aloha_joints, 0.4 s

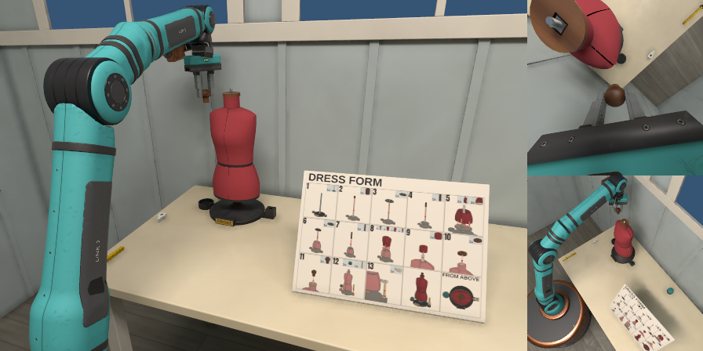R joints 20 16 63 0 99 -51, 766 -250 414, 1 0 -100, -52 85 -1, 32. Base. Camera -418 -327 582, 92 -9 -37, -10 -99 -2
[0.341, 0.285, 1.104, 0.000, 1.736, -0.893, 0.29, 0.000, 0.000, 0.000]

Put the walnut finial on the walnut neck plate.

[0.451, 0.290, 0.967, 0.003, 1.880, -1.028, 0.21, 0.000, 0.000, 0.000]
